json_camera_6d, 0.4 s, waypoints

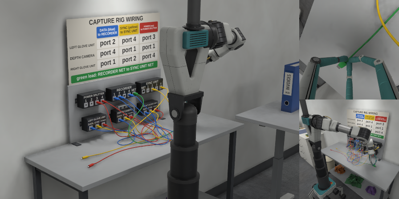R 241 101 2663, 29 87 40, -83 2 56, 1, tips 0 -10 198, 3 3 196, -5 4 197. Base. Camera 843, 1 -97 -26
{"arm": {"position": [0.241, 0.101, 2.663], "rotation": [-0.479, 0.495, -0.725, -0.829, 0.017, 0.559], "gripper": 0.001, "thumb": [0.000, -0.010, 0.198], "index": [0.003, 0.003, 0.196], "middle": [-0.005, 0.004, 0.197]}, "base": [0.000, 0.000, 0.000]}

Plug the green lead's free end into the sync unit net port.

{"arm": {"position": [0.248, 0.040, 2.608], "rotation": [-0.232, 0.520, -0.822, -0.944, 0.083, 0.318], "gripper": 0.000, "thumb": [0.000, 0.003, 0.193], "index": [-0.007, -0.004, 0.191], "middle": [0.007, -0.004, 0.191]}, "base": [0.000, 0.000, 0.000]}
